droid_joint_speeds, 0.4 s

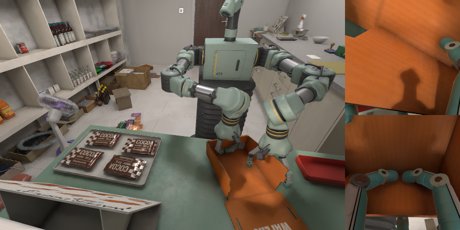R joints 89 14 -90 77 -126 111 -53, 549 -45 23, -4 -1 -100, -17 -98 2, 14, tips 0 -17 143, 11 2 141, -15 9 142. L joints 91 13 -95 63 -133 111 -91, 629 118 30, 9 17 -98, -24 -95 -18, 129, tips 0 72 147, 63 -36 147, -63 -36 147. Torso joints 268. Base. Camera 1050 -168 527, -81 -14 -56, -15 99 -3

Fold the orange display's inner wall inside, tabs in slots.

[0.06, 0.04, 0.03, 0.10, -0.01, 0.01, 0.06, 0.73, 0.000, -0.007, 0.001, 0.000, 0.008, 0.000, -0.006, 0.004, 0.003, 0.00, 0.00, 0.00, 0.01, 0.00, 0.00, 0.01, 0.10, 0.000, 0.002, -0.001, 0.000, 0.000, 0.000, 0.000, 0.000, 0.000, 0.000, 0.000, 0.000, 0.000]
